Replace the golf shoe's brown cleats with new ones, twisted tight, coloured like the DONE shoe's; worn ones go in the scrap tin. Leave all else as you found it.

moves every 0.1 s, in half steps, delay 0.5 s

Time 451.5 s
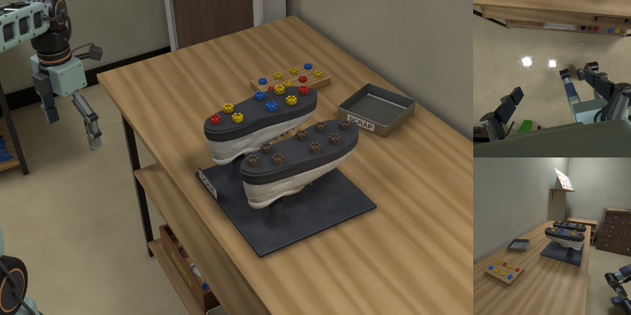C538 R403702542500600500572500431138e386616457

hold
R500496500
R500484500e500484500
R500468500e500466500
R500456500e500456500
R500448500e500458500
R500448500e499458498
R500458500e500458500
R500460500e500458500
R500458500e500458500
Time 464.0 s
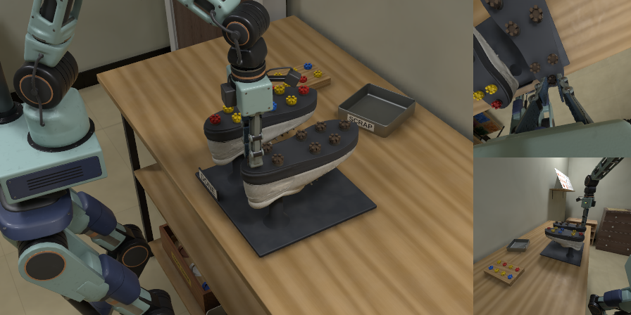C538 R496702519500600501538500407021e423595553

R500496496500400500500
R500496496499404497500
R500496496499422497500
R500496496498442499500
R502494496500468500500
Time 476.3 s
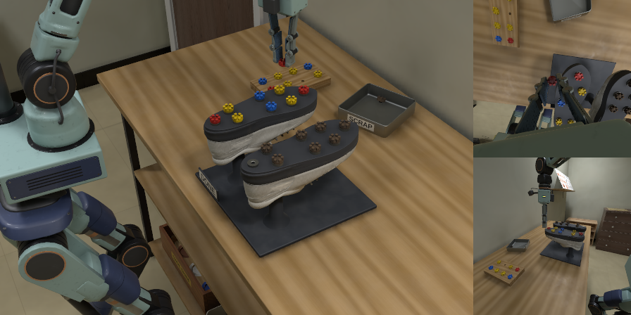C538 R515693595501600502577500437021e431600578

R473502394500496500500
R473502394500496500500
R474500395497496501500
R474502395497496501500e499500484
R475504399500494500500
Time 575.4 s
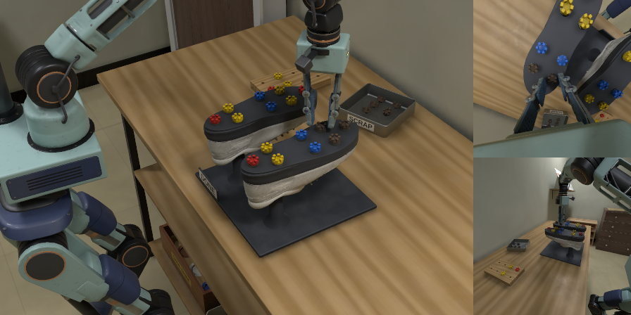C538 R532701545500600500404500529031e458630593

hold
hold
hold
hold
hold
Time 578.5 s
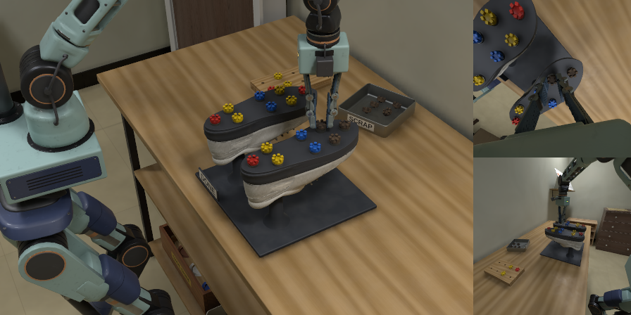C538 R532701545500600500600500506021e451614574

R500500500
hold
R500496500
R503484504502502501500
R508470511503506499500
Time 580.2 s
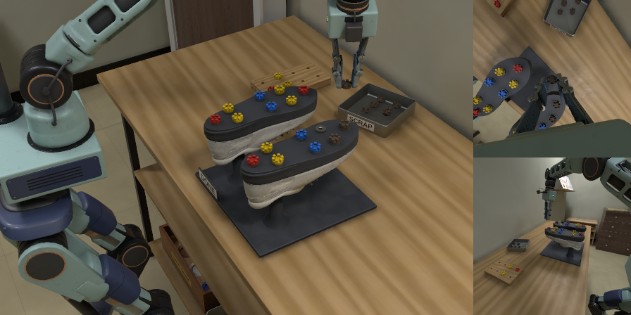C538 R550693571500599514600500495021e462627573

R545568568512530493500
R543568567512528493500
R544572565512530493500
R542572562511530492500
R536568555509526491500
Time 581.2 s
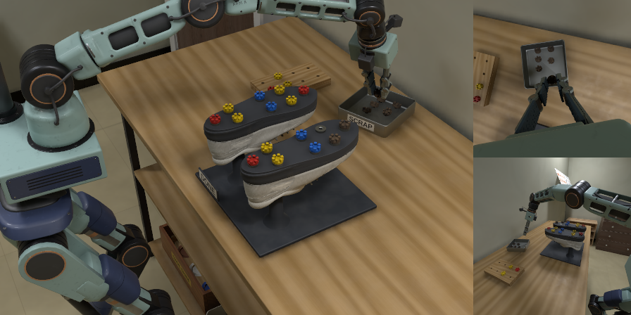C538 R575728609520593531582501443021e473654583

hold
hold
R501510498
R501524498
R500540500
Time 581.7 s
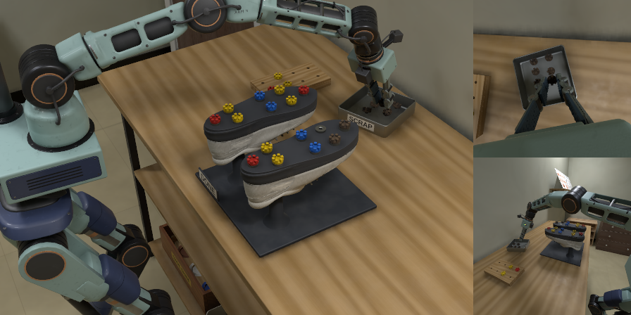C538 R579739615528591532575500433021e473658587

R500546500
R500538500
R500524500500500500510
R500510500500500500509
hold
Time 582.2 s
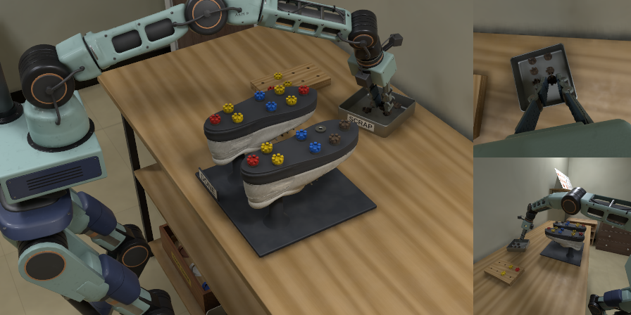C538 R579742615528591531575500434021e473659587

hold
R500500500
hold
hold
R500498500
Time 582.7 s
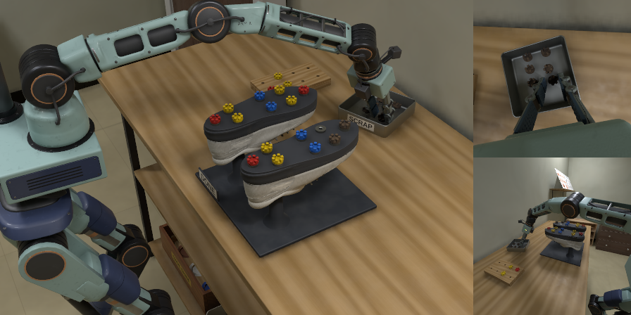C538 R579749615528591531575500434031e474663586

R500484500
R496468505
R475456519497502501500
R453452538493502506500e464436552
R436458556491502509500
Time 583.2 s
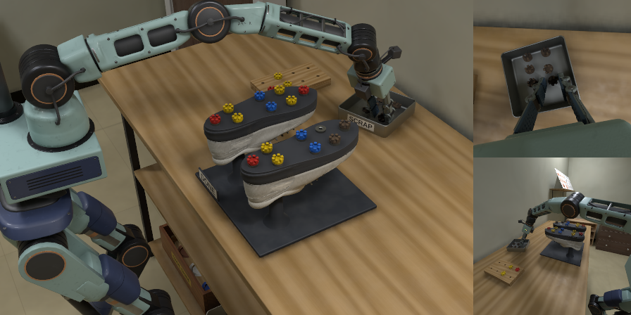C538 R579749615528591531575500434031e474663586

R426476562489504510500
R422488562488504512500
R420494566488502512500
R424498563488502512500
R423500565488504512500
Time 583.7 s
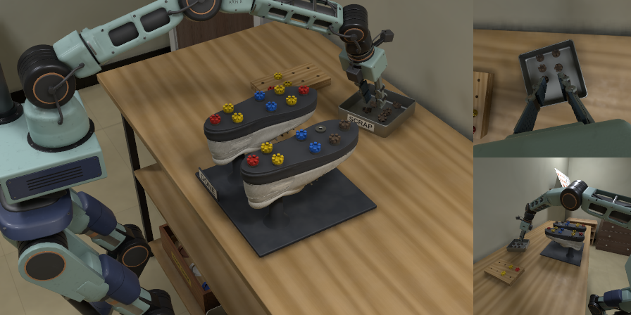C538 R572739621526592529574500433031e470653592

R421498564488504512500e456492556
R421498564490504513500e455498552
R423500565490502513500
R423502565490502513500
R423502565488504512500
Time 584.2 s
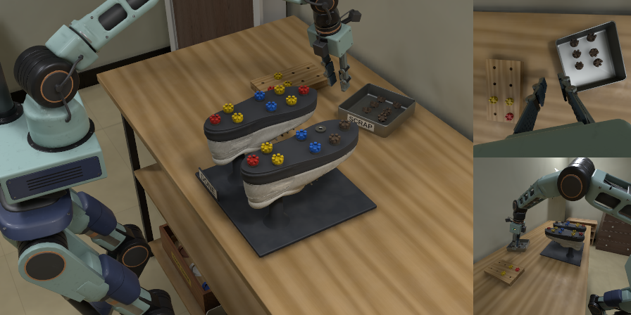C538 R551737638518597518572500430031e457642608

R424504562490504511500
R434508555491502509500
R445512545493502510500
R467516528494502508500
R484516515
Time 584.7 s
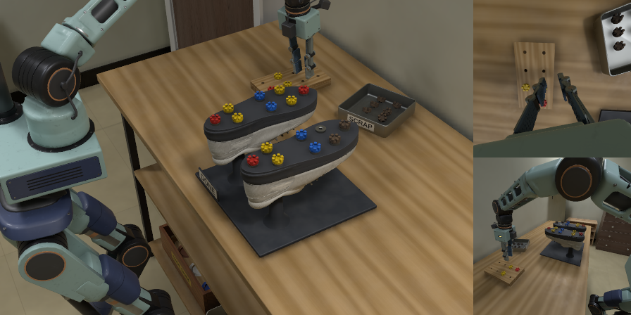C538 R530736656508599507569500428031e446641621

hold
hold
R500500500
hold
R500500500
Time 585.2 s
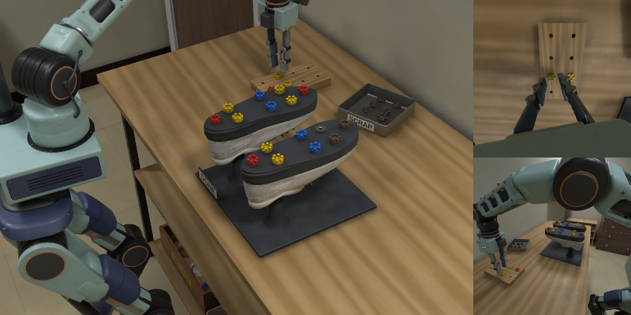C538 R516739668501600500568499426031e440645629

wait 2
R500508500
R500516500
R501522498
R503522499
R500518500
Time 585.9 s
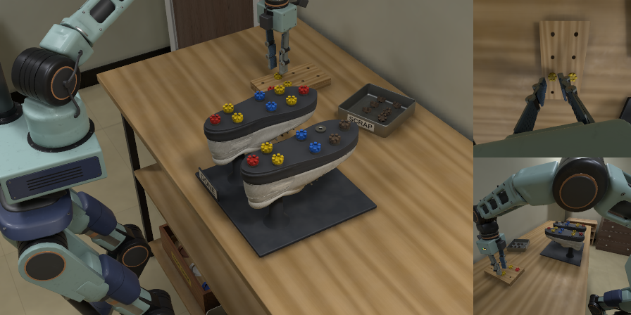C538 R515740668500600500568500426031e440646629

R499510502
R500504500
hold
R500500500500500500469
hold
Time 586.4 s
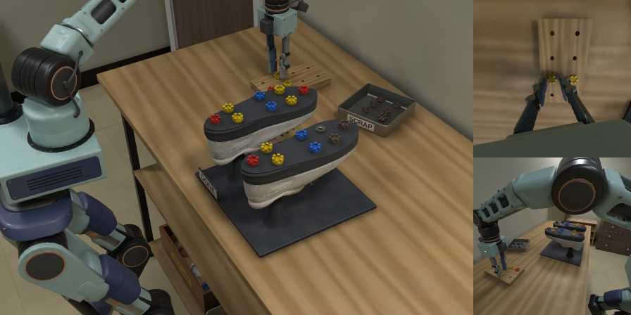C538 R516744668500600500568500426031e441648629

hold
hold
hold
hold
hold
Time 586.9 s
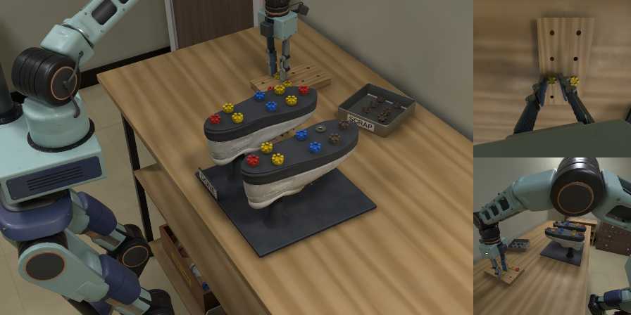C538 R516746668500600500568500426029e441648630

hold
R499484497e496494503
R501464489e491482500
R505444467500494500500
R508434442499490502500
R511430426499488502500
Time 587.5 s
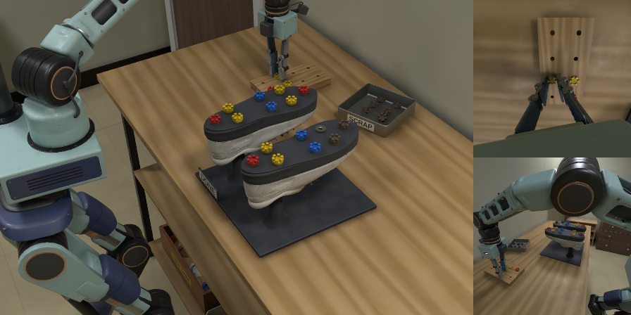C538 R516746668500600500568500426021e441648630

R511434417499488502500
R510438414500488500500
R511442412498490499500
R513444411497490501500
R513442411499488502500e497462463
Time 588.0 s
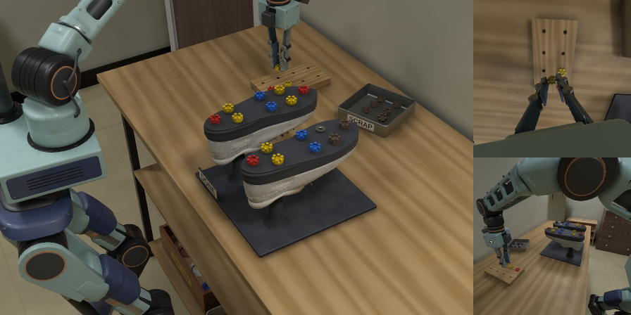C538 R517733659500600500571500430021e439640627

R512442408500488500500
R511444412498488499500
R513444411497488501500
R514444409499488502500
R513448407500488500500
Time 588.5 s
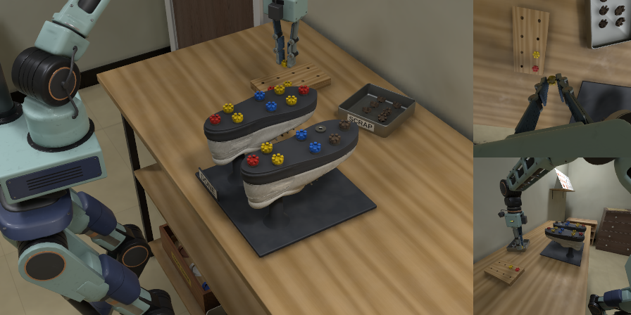C538 R520716635500600500578500438021e437624616

R512454404498488499500
R512460404498488499500e506484463
R513468402500488500500e511490463
R515474399500488500500e514492460
R517480395500490500500
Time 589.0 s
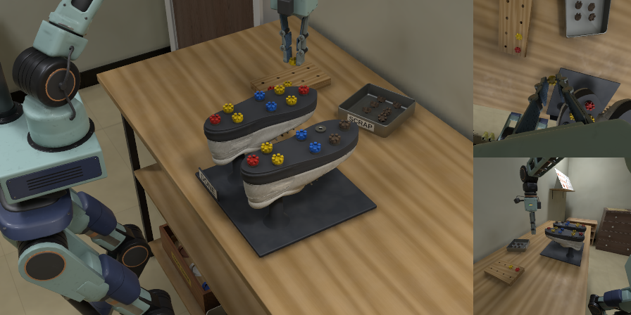C538 R523701611500600500585500447021e437615604

R514488396499490502500
R514494396498488499500
R516500397498488499500
R514502396498488499500
R514506405500490500500
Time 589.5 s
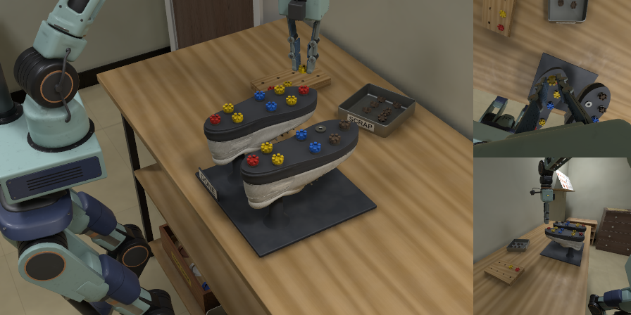C538 R527691584500600500590500457021e439610593

R511506421500492500500e523512471
R507506448498494499500e516510485
R506508469498496499500
R502506486
hold
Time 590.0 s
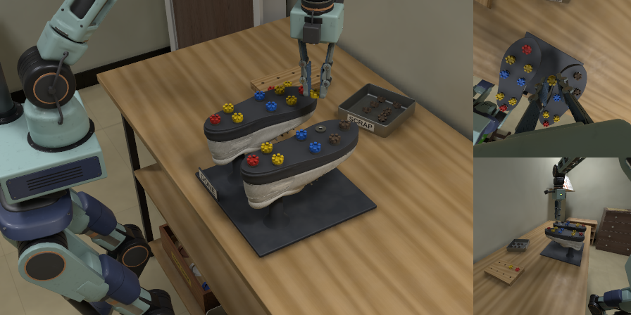C538 R531691555500600500595500467021e446611580

hold
hold
hold
hold
hold
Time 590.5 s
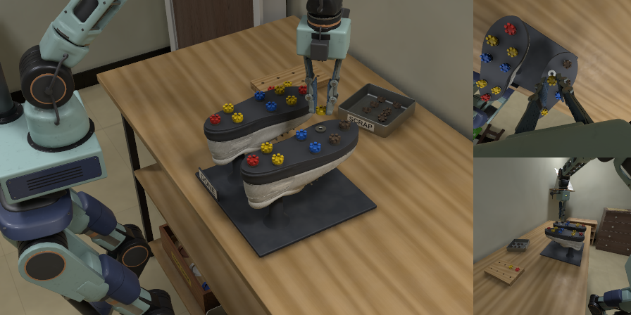C538 R532692545500600500596500471021e450613575

R500512500
R500526500
R500538500
R502538501
R500530500
R500518500
R500510500
